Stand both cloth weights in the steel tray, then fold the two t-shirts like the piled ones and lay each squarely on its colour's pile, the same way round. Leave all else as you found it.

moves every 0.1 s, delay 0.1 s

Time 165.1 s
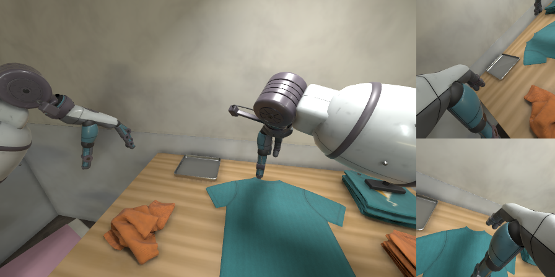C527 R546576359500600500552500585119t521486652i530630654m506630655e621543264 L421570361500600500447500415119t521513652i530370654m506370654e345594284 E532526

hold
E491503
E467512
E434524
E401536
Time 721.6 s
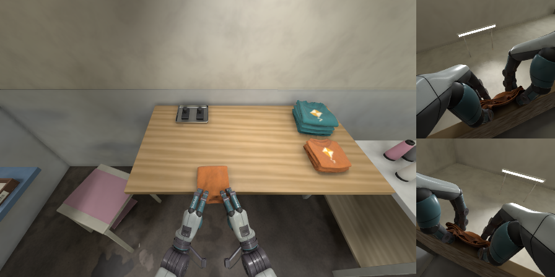C548 R517667317465518592494402517018t521537654i530573655m506578654e579647166 L495668317533517593495599484015t522463653i530427655m506427655e427649167 E500548

R500498500t500506499i500493499m500495500 L500498500t499494500i500506500m500506500
Rt500506500i500493500m500495500 L500498500t499494499i500506499m500507499
Rt500506499i500493499m500494499 Lt499493499i500507499m500507499
Rt500506500i500492499m500494500 Lt500492499i500507499m500507499
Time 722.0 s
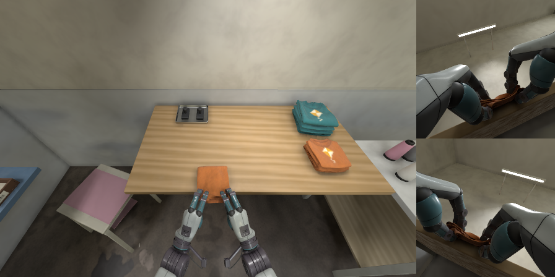C548 R517667317465518592494402517009t522542654i530569656m506573655e579647165 L495667317533517593495599484007t522459654i530432655m506432656e427649167 E500548

Rt500503499i500495498m500494499 Lt500497499
Rm500494499 Lt500491498m500505498
Ri499496499m500493499 Lt501479494i499512495m501509496
Ri499497499m500493499 Lt503468489i499518492m501512494
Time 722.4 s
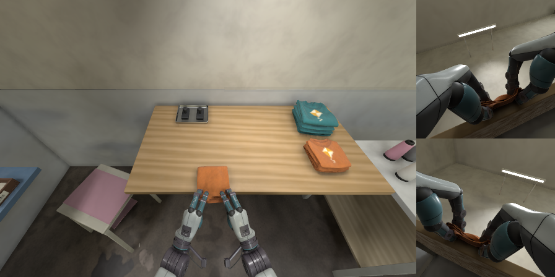C548 R517667317465518592494402517006t521541654i530567656m505569655e579647165 L495667317533517593495599484005t522461654i530435655m505435656e427649167 E500548

Rt500508498i499494498m501497498 Lt503466487i498520491m501513493
Rt501520495i499487495m501493497
Rt503531490i499483493m501490495
Rt504535487i499480491m501488494 Li491515493
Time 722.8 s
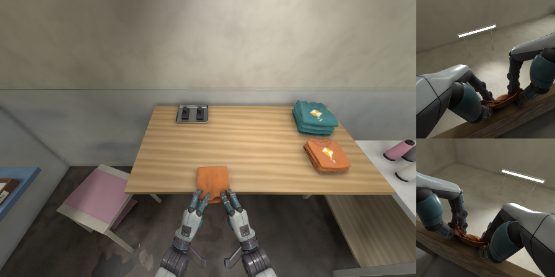C548 R517667317465518592494402517005t521540654i529563655m506567655e579647166 L495667317533516593495599485000t522458654i538439654m504435656e427649167 E500548

Rt504535487 Lt503467487
R500501501
Li491516493
hold
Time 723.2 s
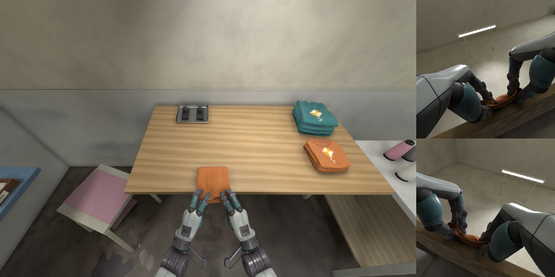C548 R517666317465518592494402516002t522541654i532562655m506566655e579647166 L495666317533516593495599485000t521457654i537438654m503435656e427649167 E500548

Li493518492
Li499521491
hold
Li496519491
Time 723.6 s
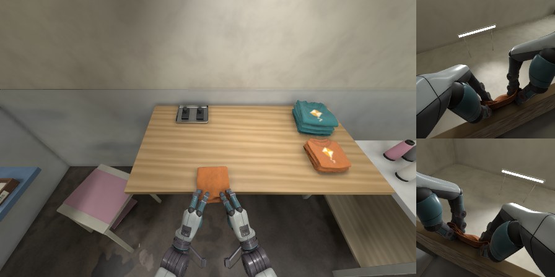C548 R517666317465518592494402516002t522541654i532562655m506566655e579647166 L495666317533516593495599485000t520457654i533437655m503435656e427649167 E500548

Li501521491m504513494
hold
hold
Lm500514493
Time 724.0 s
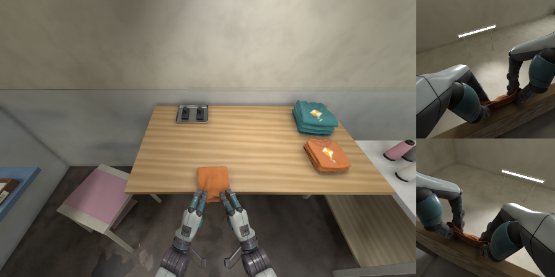C548 R517666317465518592494402516002t522541654i532562655m506566655e579647166 L495666317533516593495599485002t518457654i526436655m506435656e427649167 E500548

hold
hold
hold
L499501501
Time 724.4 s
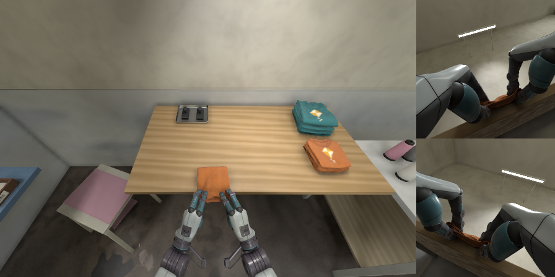C548 R517666317465518592494402516002t522541654i532562655m506566655e579647166 L495666317533516593494599485001t517457654i525435655m504435656e427649167 E500548

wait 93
R500495502497500500500 L499494502497500500500
R500487504494500500500 L499486504493500500500
R500478506490500500500 L499478506489500500500
R500473508487500500500 L499472507487500500500
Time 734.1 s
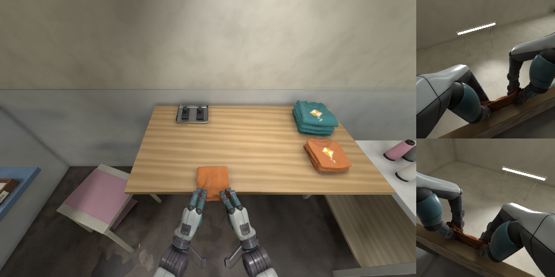C548 R517664318465521591494402521002t521541654i532562655m506566655e580646164 L495664317534521592494598480001t517457654i525435655m504436656e427648165 E500548

R500470510485500500500 L499469510485500500500
R500470512484500500500 L499470512484500500500
R501471514483500500500 L500471514484499500500
R501472516483501500500 L499472516484499500500
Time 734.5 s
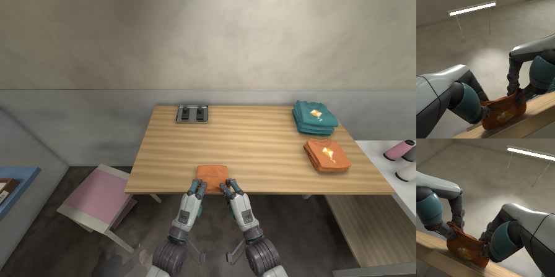C548 R517651323465543583494411544002t521541654i532561654m506565655e579645162 L495651322534543584494590457001t517457654i525435655m504436656e433647161 E500548

R501473518484501499500 L500473518484500500500
R500474520485500499500 L499474520484500500500
R500476522485500500500 L499476521485500500500e527515529
R501478523485500500500e490518541 L500477523485500500500e513517541
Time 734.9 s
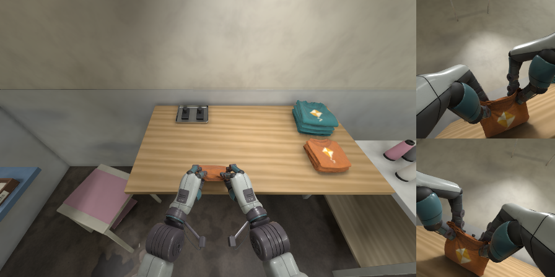C548 R517641330465562570493424564002t521540655i532561654m506565655e572651172 L495640330534561571494577436001t518457654i525436655m504436656e446652169 E500548

R500479523486500500500e505516551 L500478524485500500500e501518551
R500479524486500499500e518513560 L500478524486500500500e491516559
R502482525487500499500e514511561 L501481524487500500500e481514563
R503481526490500500500e505508558 L501482525489500500500e474510567
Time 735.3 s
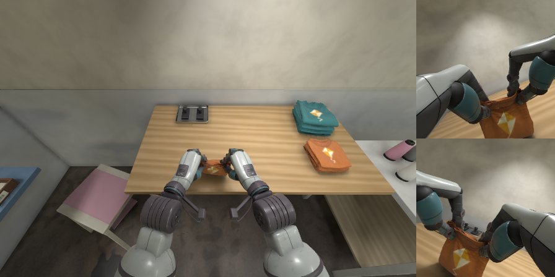C548 R517632340466576556493439579002t521540655i532560654m506565655e576657196 L495631339534575557494562422001t518457654i525436655m504436656e442659194 E500548

R503483525491500500500e501506555 L502483525490500500500e471505568
R504483525491500500500e500503556 L503483526491500500500e470500570
R506483526490500500500 L506482525490500500500e470494573
R507483525489500499500m500489495 L507482524490501500500e471489574
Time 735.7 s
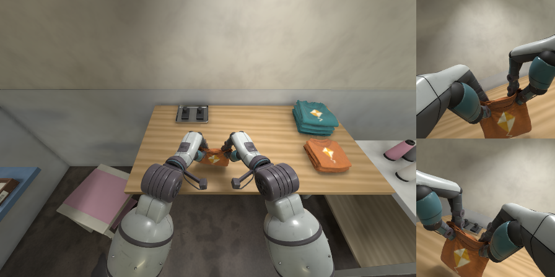C548 R518625350465583544494451587002t521540655i532560654m506565654e576658220 L496625350534582545495550413001t518457654i525436655m504437656e430659224 E500548

R510481521491500499500 L510480521491501500500e481487567
R514480517492500500500 L514481517492500500500e489485560
R519480512494500500500t504537486i497483492m502490495 L518480512494500500500e495484553
R522482509496500500500 L521482509495501500500e505487543
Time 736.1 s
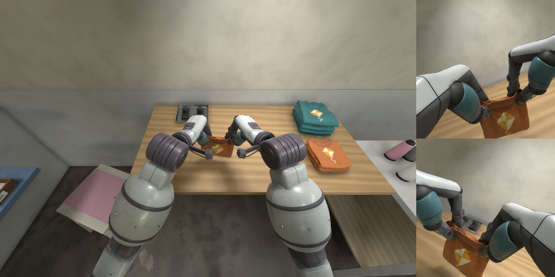C548 R523617359466588533493463593001t520540655i532560654m505564654e579655240 L501616358534588535495538408001t518458654i525436655m504437656e424653250 E500548

R524485508497500500500 L524484507496501500500e504486540
R526485508497500500500i499482492 L526485507497500500500e503485539
R527488507496500500500 L526487506497500500500e500482539
R527490505496500499500 L527489504496501500500e504483535
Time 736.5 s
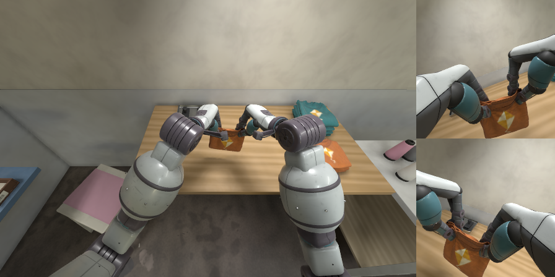C548 R532611362465589529493467594002t519540655i529560654m506564654e584652247 L510611361533589530495534406001t518458654i525436655m504437656e425648263 E500548

R528492503497500499500 L528491503496501500500e502482534
R529495500497500500500 L529494500497500499500e504484529
R529496497 L529496497498500500500e502483527
R529496495498500500500 L529496494e504485523
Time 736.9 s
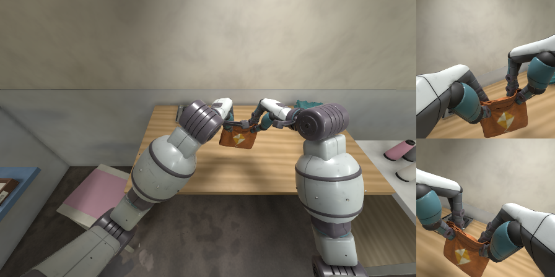C548 R544608363466591524493472596001t520541655i533561654m506564655e591649250 L522607362534591525495529404001t518458654i525436655m504437656e427641277 E500548

R528498492 L527497492499500500500e503484523
R527499490 L526498490498500499500e505487520
R524499490499500500500 L523498489e505487518
R520498490 L520499489499501500500e503487516
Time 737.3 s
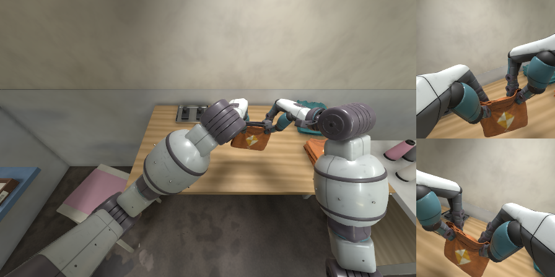C548 R557607359465591523493474596001t520541655i533561654m506564655e600647246 L535606358534591524495527404001t518458654i525436655m504437655e429633289 E500548

R515499491499500499500 L515499492499501500500e504491511
R510500494 L511500494e507497505
R505500497499500500500 L506500496499500500500
R502500499
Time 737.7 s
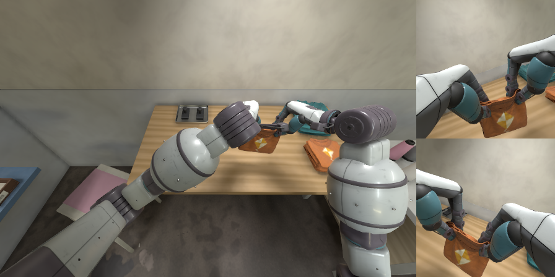C548 R563606356466592522493475597001t520541655i533561654m506564655e603646243 L541606355534591523494526404001t518458654i525436655m504437655e431631292 E500548

hold
hold
hold
hold
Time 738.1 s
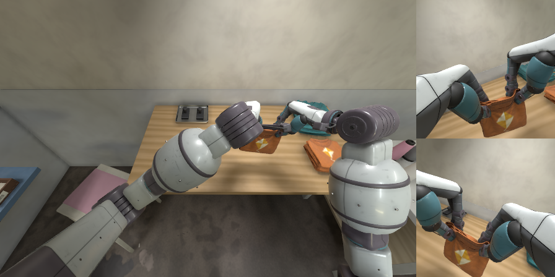C548 R564606356466592521493475597001t520541655i533561654m506564655e603646243 L541606355534591522494526404001t518458654i525436655m504437655e431631292 E500548

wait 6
B500499500
B500497500
L500500500 B500493500
B500489500
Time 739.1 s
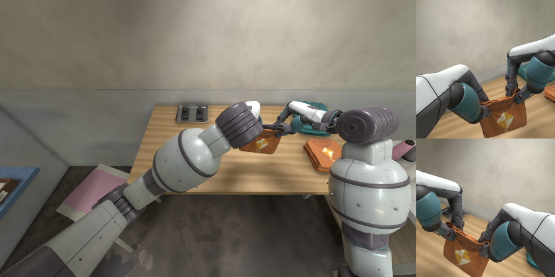C548 R564606356466592521493475597001t520541655i533561654m506564655e604646243 L542606355534591522495526404001t518458654i525436655m504437655e432631292 E500548

B500485500
B500482500
B500479500
B500477500
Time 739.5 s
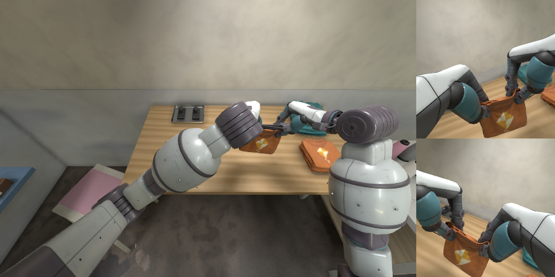C548 R564606356466592521493475597001t520541655i533561654m506564655e602646243 L541606355534591522494526404001t518458654i525436655m504437655e430631292 E500548

B500474500
B500471500
B500468500
B500466500
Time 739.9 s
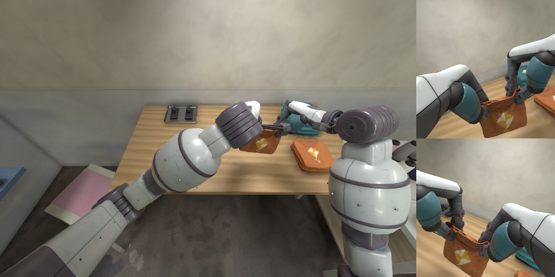C548 R564606356466592521493475597001t520541655i533561654m506564655e603646243 L541606355534591522494526404001t518458654i525436655m504437655e431631292 E500548

B500465500
B500464500
B500463500
B500462500
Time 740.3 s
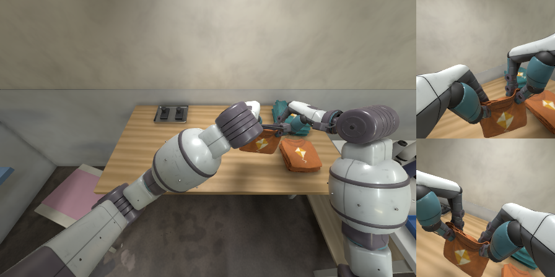C548 R564606356466592521493475597001t520541655i533561654m506564655e603646243 L541606355534591522494526404001t518458654i525436655m504437655e431631292 E500548

B500461500
B500461500
B500461500
B500462500
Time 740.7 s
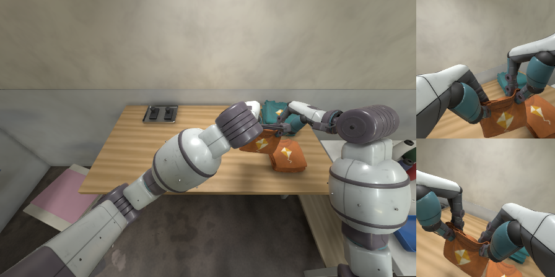C548 R564606356466592521493475597001t520541655i533561654m506564655e603646243 L541606355534591522494526404001t518458654i525436655m504437655e431631292 E500548

R500500500 B500463500
B500464500
B500466500
B500467500
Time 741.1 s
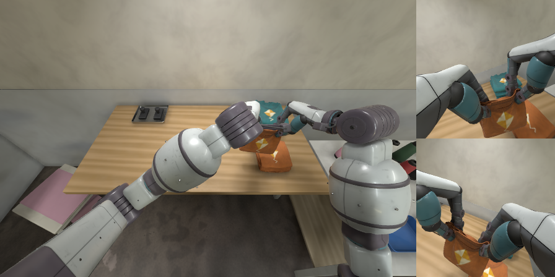C548 R564606356466592521493475597001t520541655i533561654m506564655e603646243 L541606355534592522494526404001t518458654i525436655m504437655e431631292 E500548

B500469500
B500472500
B500475500
B500478500
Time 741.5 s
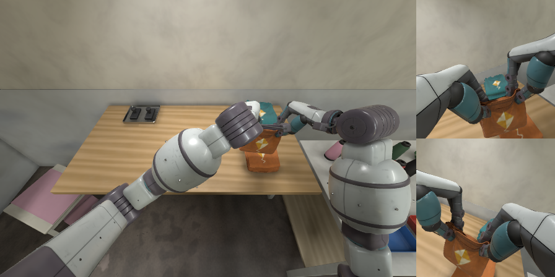C548 R564606356466592521493475597001t520541655i533561654m506564655e601646243 L541606355533592522494526404001t518458654i525436655m504437655e429631292 E500548

B500481500
B500484500
B500487500
B500490500
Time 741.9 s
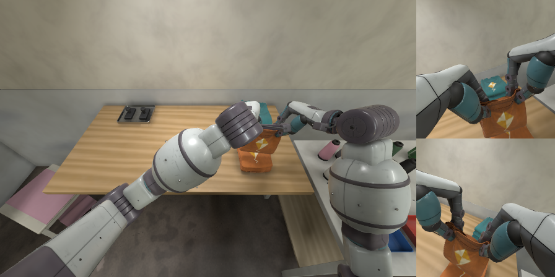C548 R564606356466592521493475597001t520541655i533561654m506564655e602646243 L541606355533592522494526404001t518458654i525436655m504437655e430631292 E500548

B500494500
hold
hold
hold
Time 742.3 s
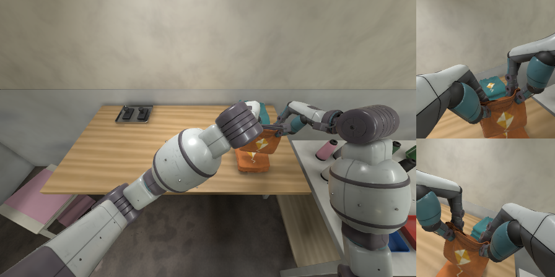C548 R564606356466592521493475597001t520541655i533561654m506564655e603646243 L541606355533592522494526404001t518458654i525436655m504437655e431631292 E500548

hold
hold
hold
hold
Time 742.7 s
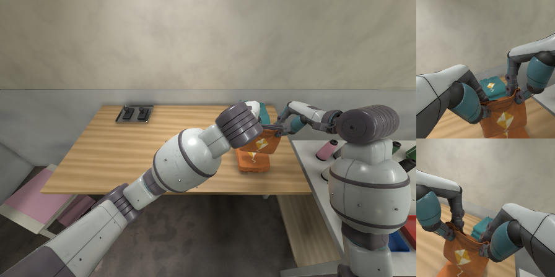C548 R564606356466592521493475597001t520541655i533561654m506564655e603646243 L541606355534591522494526404001t518458654i525436655m504437655e431631292 E500548

hold
hold
hold
hold
hold
hold
hold
hold
hold
hold
hold
hold
hold
hold
hold
hold
Lt507466487
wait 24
R500502498 L500502498
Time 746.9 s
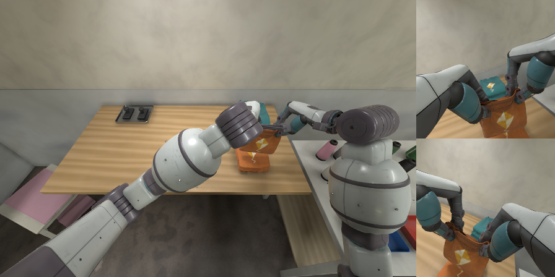C548 R564606356466592521493475597001t520541655i533561654m506564655e603646243 L541606355534591522494526404001t518458654i525436655m504437655e431631292 E500548

R501504495500499500500 L501505495499499500500
R502507493500498500500 L501508493499498500500
R502509492499498500500 L502509491499498500500
R502510492499498500500 L501510491499498500500
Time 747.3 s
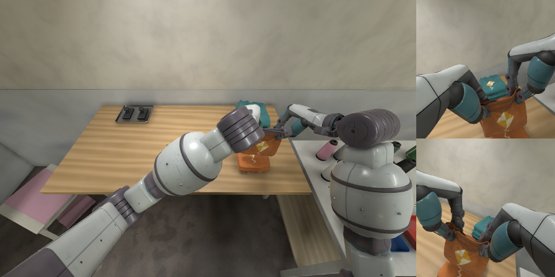C548 R564609353465592520491476597001t520541655i533561654m506564655e604647239 L542609352533592522497525403001t518458654i525436655m504437655e432633290 E500548

R502510493 L501510492499498500500
R502511494499498500500 L501512493499498500500
R501512495 L501512494499498500500
R501512496499498499500 L501512495
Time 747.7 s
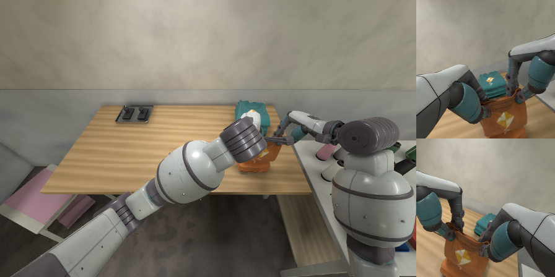C548 R565614350465592518489477597001t520541655i533561654m506564655e604648234 L542614349533592522499523403001t518458654i525436655m504437655e432636286 E500548

R501513496 L500513496499499501500e497504495
R500511497499499500500 L500512496499499500500e497503496
R500510498 L500510497499499500500e498503495
R500508499 L500507498
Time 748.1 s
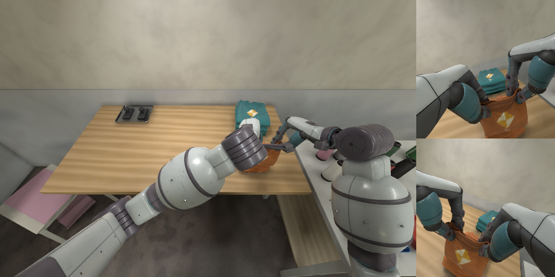C548 R565619349465592516487478597001t520541655i533561654m506564655e604648230 L543619347532592521501522402001t518458654i525436655m504437655e431638284 E500548

R501506499 L500505499
hold
R500501500 L500501500
hold
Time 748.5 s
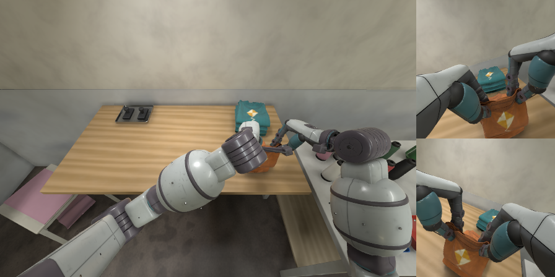C548 R565620349465592517487478597001t520541655i533561654m506564655e603649228 L543620347532592521501522402001t518458654i525436655m504437655e431638283 E500548

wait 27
R500503502499499500500 L499503502499500500500
R500506505498499500500 L499506505498500500500
R499507509497500500500 L499508510497500500500
R499507513496500499500 L499508513496500499500
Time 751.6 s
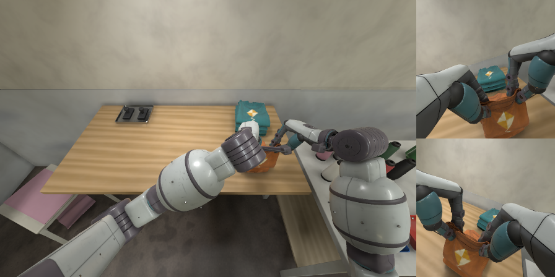C548 R565622349465592515487479597001t520541655i533561654m506564655e603649229 L542622348532593520501521402001t518458654i525436655m504437655e431638283 E500548

R499506515495500499500e500497520 L499506514495500499500
R499506515494500500500e499497521 L498505515494500500500
R499506515495500500500 L498506515494500500500
R499506514495500499500 L498507515495500500500
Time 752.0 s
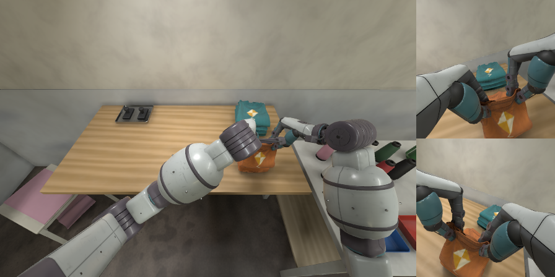C548 R564625355465593508487487598001t520540655i533560654m506564654e603647237 L542625353533594513501514401001t518458654i525436655m504437655e432637284 E500548

R499508514495501499500 L498507514496500499500
R499508514496501500500 L498508514496500499500e499496505
R498509512496500500500 L498510514495500500500
R499509512496500499500 L498509513495500500500
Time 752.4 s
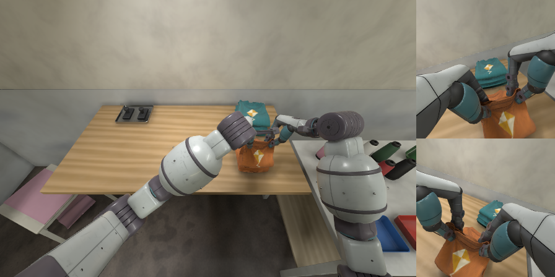C548 R564629362466594501487495599001t520540655i533560654m506564654e603645246 L541629360533594505501505400001t518458654i525436655m504437655e432636287 E500548

R499510512495501499500 L499510512495500500500
R499510512495501500500 L499510512495500499500
R499510512494500500500 L498510512494501499500
R499511512494500499500 L498511512494501500500
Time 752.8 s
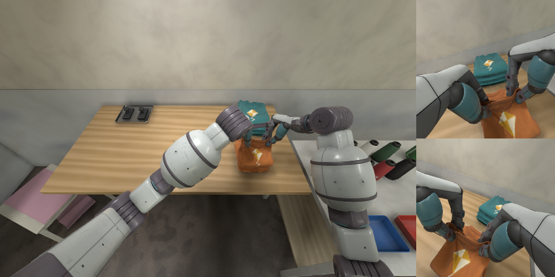C548 R563633367466594494488503599001t520540655i533560654m506564654e602644252 L541633365534594498501497400001t518458654i525436655m504437655e434635288 E500548

R499511511494500499500 L499511512494500500500
R499512510494500500500 L499511511494500499500
R500512510494501500500 L499512510495500499500
R500512510495501499500 L499513509495500500500
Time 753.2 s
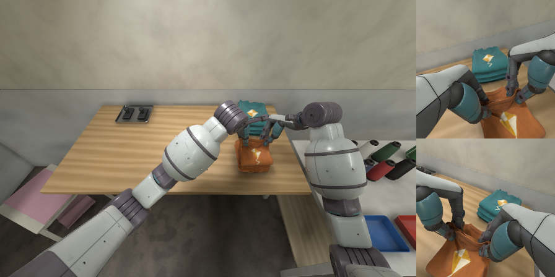C548 R562637370467593486488511599001t520540655i533560654m506564654e602642256 L540637369534593489500489401001t518458654i525436655m504437655e435634289 E500548

R499511508496500499500 L499512508495500500500
R499510506497500500500 L499510507496500500500
R500508505497500500500 L499508505
R500506503 L499506503498500500500
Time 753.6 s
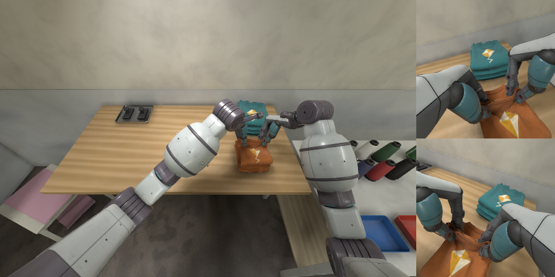C548 R562643374467592479489518598001t520540655i533560654m506564654e601641261 L540643373535592482500481402001t518458654i525436655m504437655e437633290 E500548

R500503502
L500501500
hold
hold
hold
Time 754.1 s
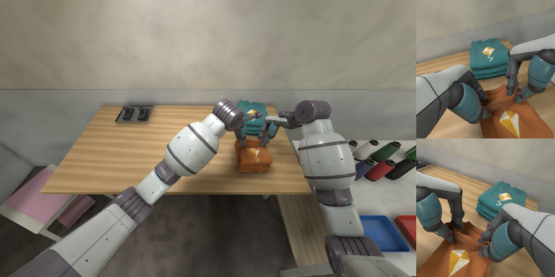C548 R562644375467592478489519597001t520540655i533560654m506564654e601641262 L540644373535592481500480402001t518458654i525436655m504437655e437633290 E500548

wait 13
Rt504529489i496488494m500494496 Lt506473490i503516493m502507495
R500500500t502513496i498502499m500505499 L500500501t504489496i504500498m501495498
Rt502498498i499516500m500512499 Lt503503499i502487500m501487500e497498502
Rt502494499i500517500m500514500 L500499500t503507500i502484500m501487500
Rt501491499i499516499m500513500 Lt502510500i502486499m501486499
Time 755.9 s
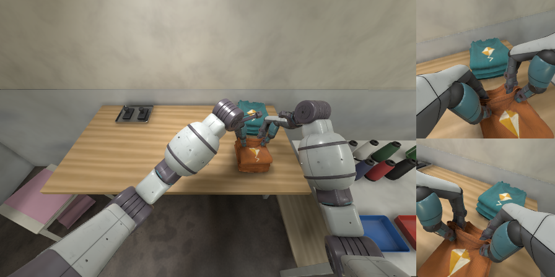C548 R562644375467592478489519597009t521542653i531571655m506573654e601641261 L540644373535592481500480402009t520458653i529428655m505428655e437633291 E500548

Rt500494500i499508500m500507501 Lm501493499
Rt500498500i500502500m500501500 Lt500502500i500499500m500497500
Rt500501500i500502500m500501500 Lt500499500m500501501
R500499500t500505500i500499500m500499500 Lt500496499i499499500m500499500
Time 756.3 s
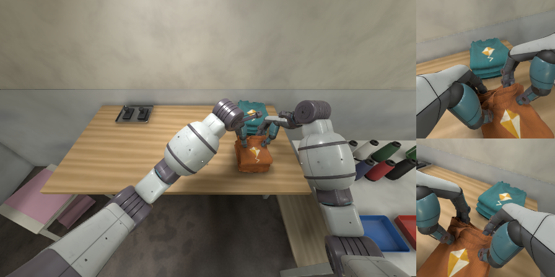C548 R562644375467592478489519597027t521535653i530582654m506582654e601641261 L540644373535592481500480402027t522466653i530418654m506418654e437633291 E500548

R501498501t501509498i500496499m500499499 L500499501t500490498i500502499m500502499
R501497503t501513497i500493498m500496499 L499497503501500500500t501488498i500504499m500503499
R501497506501500500500t501511497i500493498 L499496506502500500500t501489498i500506499
R500496508503500500500t500505499i500497499 L499496509503500500500i500504499
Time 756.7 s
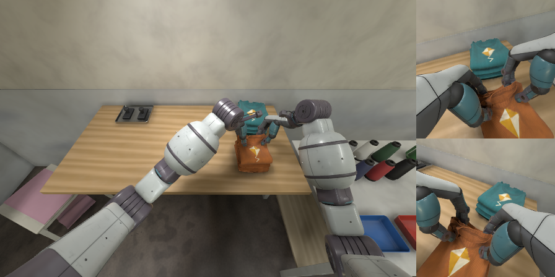C548 R562643376467592478489519597013t522545651i530577653m506579653e601640263 L539643374535592482500481402014t522455651i530421654m506421654e436632292 E500548

R500496511504500500500t500501500 L500497511504500500500t500499500i500501500
R501497513506500500500t500498501i500501501 L500497512506500500500t499503501i500499500
R501498514507500500500t499496501i500502501m500501500 L499498514507500500500t499504502i500498501
R500498514508500501500t499496502i500502501m500501501e493503500 L499498515508500500500i500498501
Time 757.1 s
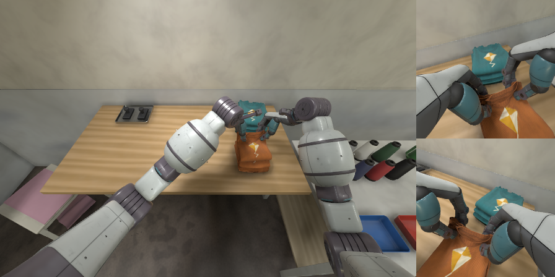C548 R563642380467593483488513598010t522546651i530576653m506578653e600640264 L539642379534593487499487401011t523453651i530423653m506422653e436631292 E500548

R500497515509500501500t499496501i500502501 L499497515509500501500t499503501m500500501
R500497515509500500500 L500496514509500501500
R502495514509500500500 L500495514509499500500
R501492513510500501500 L500493513509499500500
